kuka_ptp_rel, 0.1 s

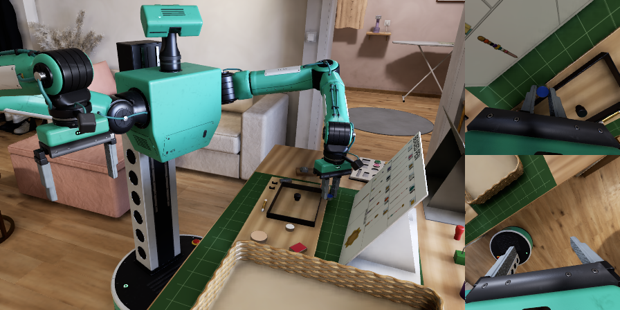R joints 1 112 13 103 115 -98 17, 445 -532 305, 0 0 -100, 0 -100 0, 110. L joints 103 34 -114 95 100 -73 29, 618 169 52, 0 0 -100, -48 -88 0, 24. Torso joints 538. Base. Camera 1054 -788 624, -61 68 -40, 74 67 1

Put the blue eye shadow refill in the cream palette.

L: PTP_REL {A1 0.40, A2 2.54, A3 -0.65, A4 0.40, A5 -0.19, A6 -0.02, A7 -2.15}
L: GRIP(19.1)
